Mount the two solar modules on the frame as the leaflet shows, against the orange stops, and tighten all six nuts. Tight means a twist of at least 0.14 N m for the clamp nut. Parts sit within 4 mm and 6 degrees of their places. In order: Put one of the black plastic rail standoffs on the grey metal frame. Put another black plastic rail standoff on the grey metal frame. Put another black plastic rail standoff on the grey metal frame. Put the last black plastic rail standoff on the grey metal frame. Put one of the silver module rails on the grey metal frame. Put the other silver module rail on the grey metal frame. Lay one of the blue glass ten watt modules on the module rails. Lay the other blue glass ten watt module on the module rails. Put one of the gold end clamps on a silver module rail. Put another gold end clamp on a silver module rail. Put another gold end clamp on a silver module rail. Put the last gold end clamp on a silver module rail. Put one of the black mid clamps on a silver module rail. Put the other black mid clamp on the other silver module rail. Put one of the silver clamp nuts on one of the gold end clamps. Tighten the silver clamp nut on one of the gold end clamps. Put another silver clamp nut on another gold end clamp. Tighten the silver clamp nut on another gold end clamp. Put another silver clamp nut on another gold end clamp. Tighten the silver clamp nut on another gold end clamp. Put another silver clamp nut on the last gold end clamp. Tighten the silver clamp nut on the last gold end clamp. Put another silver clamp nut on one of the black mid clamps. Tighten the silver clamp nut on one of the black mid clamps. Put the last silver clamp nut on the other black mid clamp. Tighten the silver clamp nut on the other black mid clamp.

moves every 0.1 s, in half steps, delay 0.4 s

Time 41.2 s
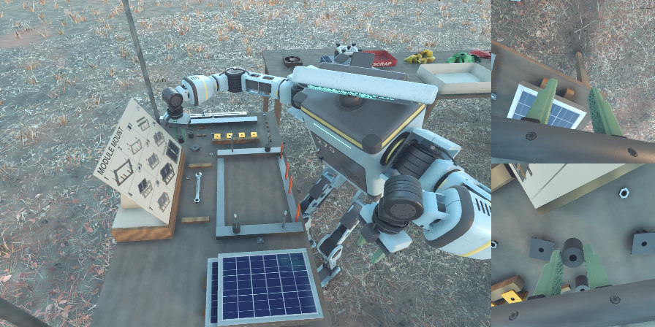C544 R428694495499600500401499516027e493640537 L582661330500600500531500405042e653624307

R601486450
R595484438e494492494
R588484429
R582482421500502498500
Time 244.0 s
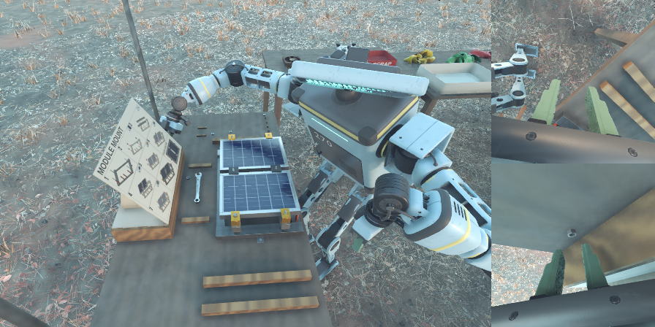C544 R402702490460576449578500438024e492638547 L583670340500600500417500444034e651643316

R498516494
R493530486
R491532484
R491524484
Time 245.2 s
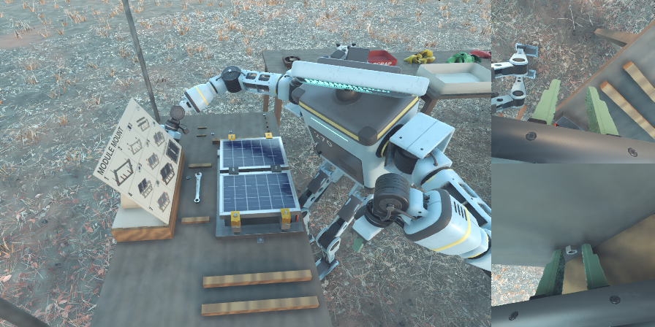C544 R399711485460576449578500438024e489642541 L583670340500600500417500444034e651643316

hold
hold
hold
R507486510
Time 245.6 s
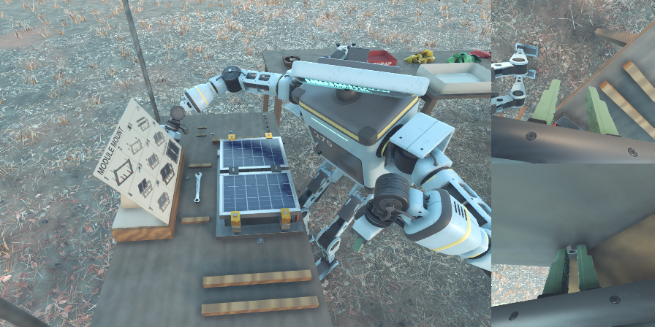C544 R400711485459576450578501437012e489642541 L583670340500600500417500444034e651643316

R515470519
R520458529
R520454531498498500500
R514448533498488500500
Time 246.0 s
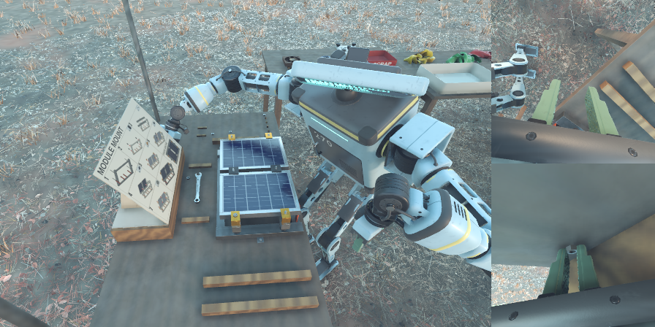C544 R400710486459576449578500437012e489642541 L583670340500600500417500444034e651643316

R510446533500476500500
R506444534500470498500
R502442536500468498500e494484492
R500442536500468500500
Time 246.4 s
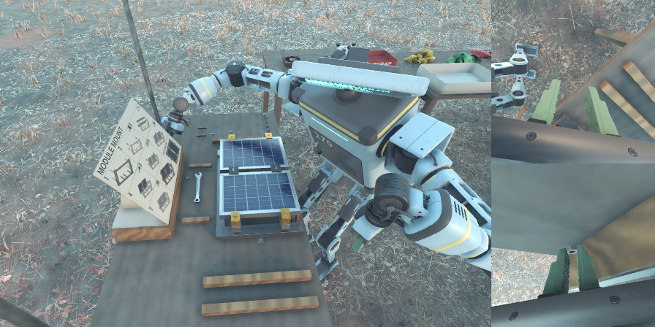C544 R404701492459576448579500438012e493639549 L583670340500600500417500444034e651643316

R498444534500468500500
R500458528502476500500
R499472516500484500500
R500486508500492500500
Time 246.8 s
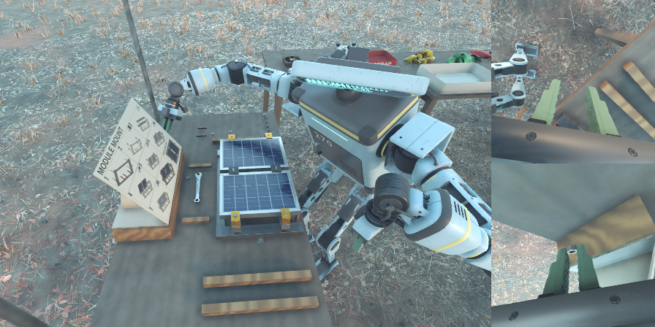C544 R405689500472576441590500457012e494637550 L583670340500600500417500444034e651643316

R500496502
hold
hold
hold
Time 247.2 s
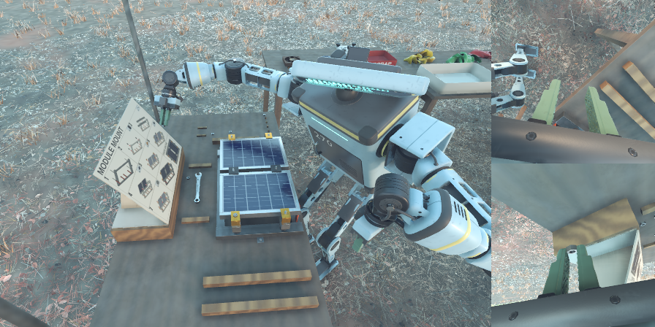C544 R405681505482576437596500472012e492635546 L583670340500600500417500444034e651643316

hold
B500502497
B501506492
B502510486
B502515480
B503519475
B504522470
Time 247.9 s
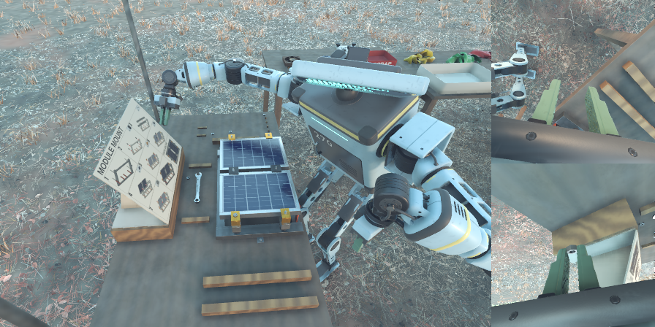C544 R405681505482576437596500472012e492635546 L583670340500600500417500444034e651643316

B505525466
B505529461
B505531457
B506534453
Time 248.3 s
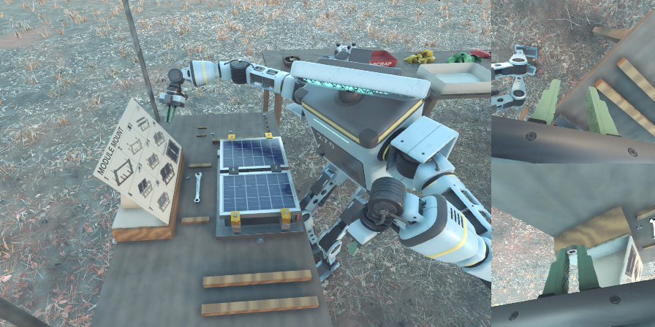C544 R410681511478576438594500467012e499635547 L579670336500600500414500449034e645643308

B507535452
B507537449
B507538448
B508539447
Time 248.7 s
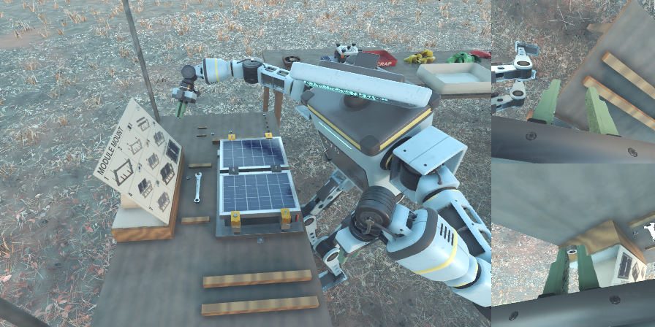C544 R422681523471576441590500456012e515635548 L570670330500600500409500459034e633643294

B508538448
B507537449
B507536449
B507535452
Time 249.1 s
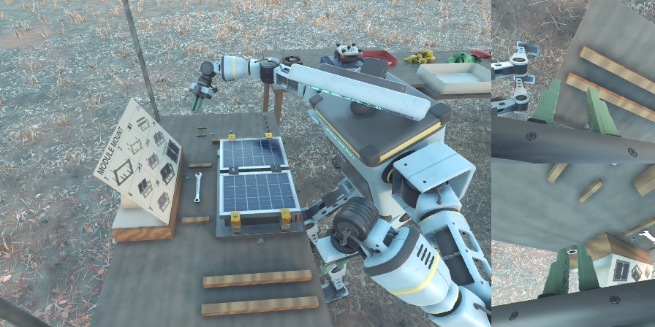C544 R440681536463576446582500443012e535635547 L557670323500600500404500473034e614643278

B506534454
B505531457
B505528461
B505525465
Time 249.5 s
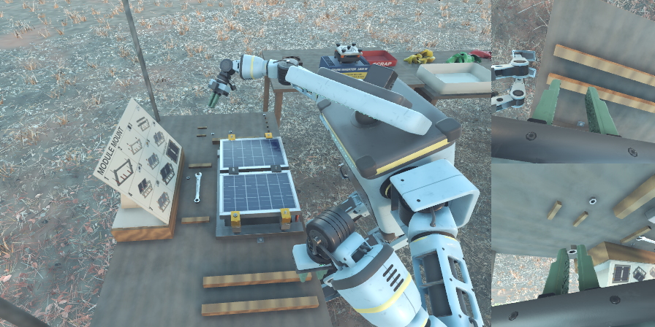C544 R460681546455576453573500431012e556635542 L543670317500600500401500488034e592643265

B504522470
B503518475
B502515480
B501511486
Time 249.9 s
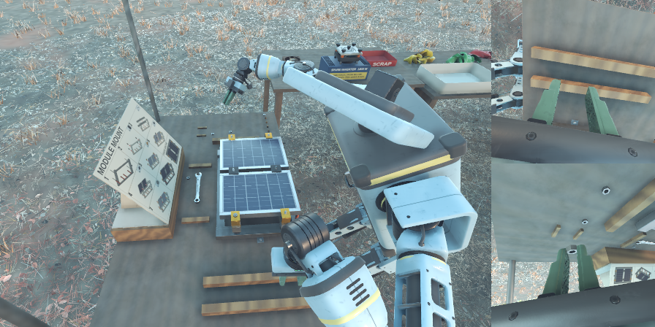C544 R478681552449576459563500422012e572635536 L530670315500600500400500501034e572643256

B501506492
hold
hold
hold
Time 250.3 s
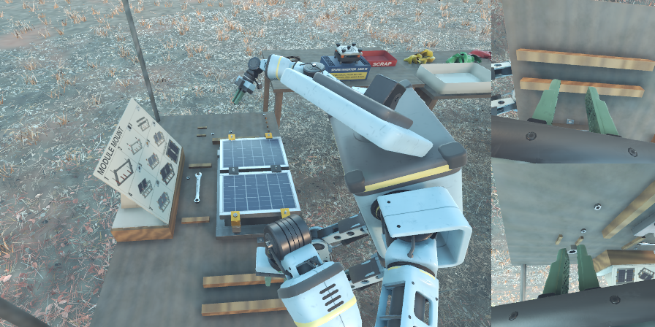C544 R489681555446576463557500418012e582635531 L522670314500600500400500509034e559643252

hold
hold
hold
hold
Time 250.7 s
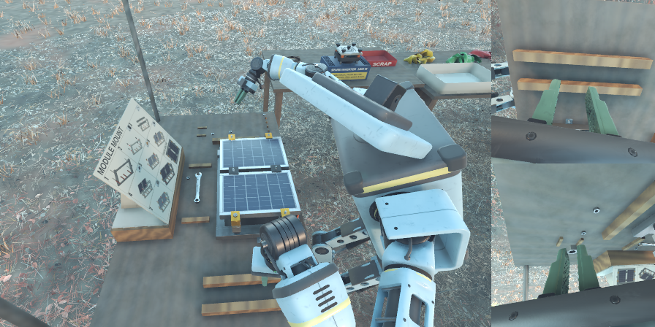C544 R491681555446576464556500417012e583635531 L521670314500600500401500510034e557643252

R498496474500496500500
R499492442500492500500
R497488414500486500500
R496488396500484500500
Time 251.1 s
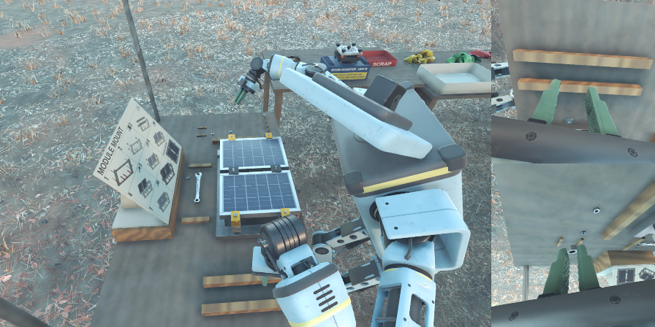C544 R491681555446576464556500417012e583635531 L521670314500600500401500510034e557643252

R495486388500482500500
R495484386498482500500
R495484388498482498500e502490500
R497486388500482498500e494486500
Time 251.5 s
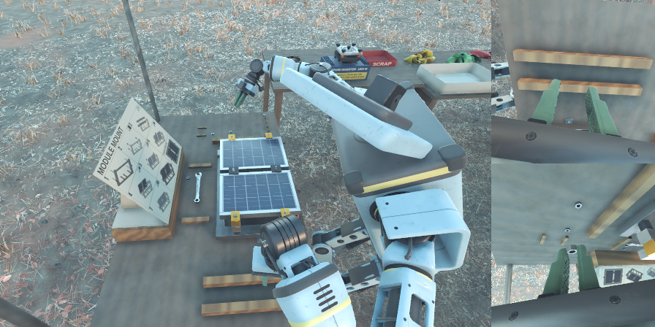C544 R490679541448576460562501421012e588634532 L521670314500600500401500510034e557643252

R495486388500482500500
R497488388498482500500
R496484392498484500500
R496488400500484500500
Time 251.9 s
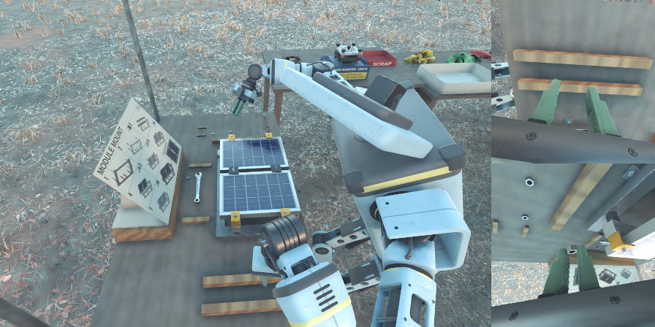C544 R489676517454576454571500430012e591633532 L521670314500600500401500510034e557643252

R498502430500488500500
R500516464
R499514488
R500506498
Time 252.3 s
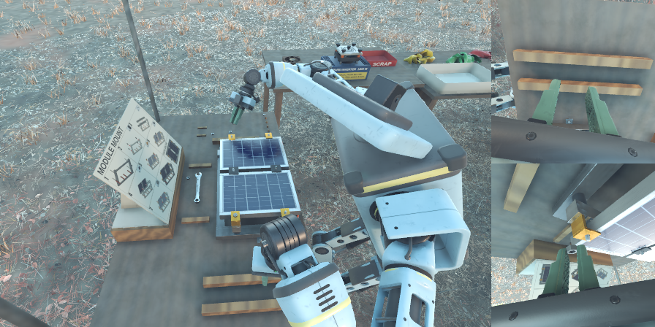C544 R488673494460576449579500439012e587631531 L521670314500600500401500510034e557643252

hold
hold
hold
R500500502
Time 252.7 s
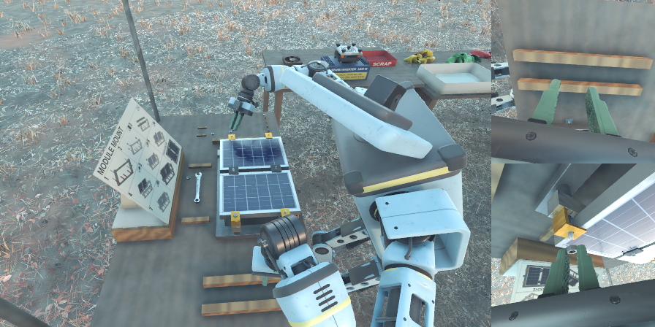C544 R488675486462576447582500442012e584632531 L521670314500600500401500510034e557643252

R500500504
hold
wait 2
R498502498
R498504494500500498500
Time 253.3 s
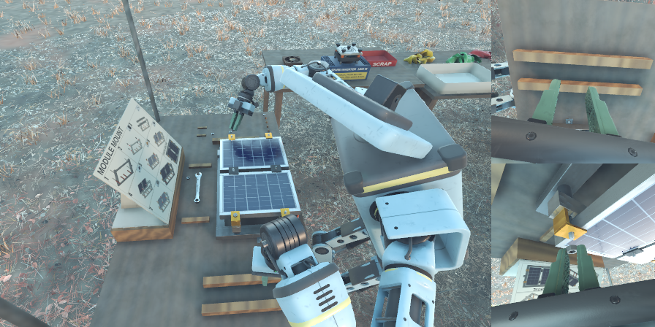C544 R488675487462576447582500442012e584632531 L521670314500600500401500510034e557643252

R496508492e492494498
R496508492e492490498
R496506494e492496496
R496506492502500500500
R496508492502500498500
R496508492
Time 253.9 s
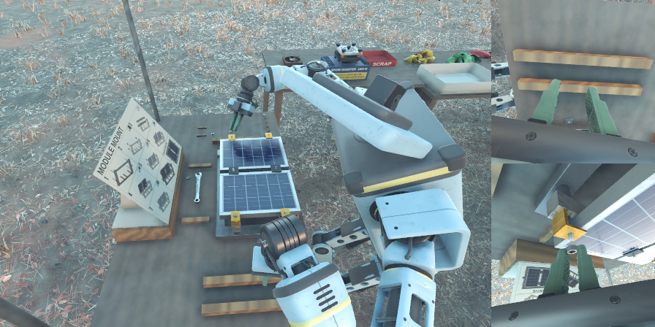C544 R488676486463576447582499442012e583631530 L521670314500600500401500510034e557643252

R496510496
R498510498
R500510500
R500512500
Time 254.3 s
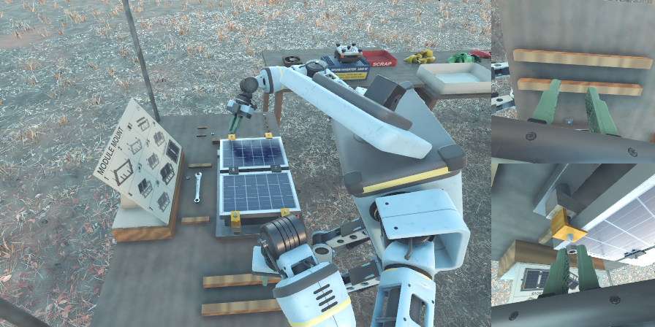C544 R487677484464577448582500442012e582631530 L521670314500600500401500510034e557643252

R500512500
R500512500
R500510500
hold
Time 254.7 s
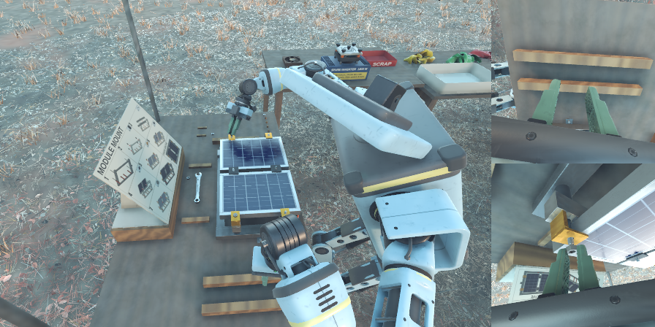C544 R486679483464577448582499442012e581631529 L521670314500600500401500510034e557643252

hold
R498500500500500500500
hold
hold
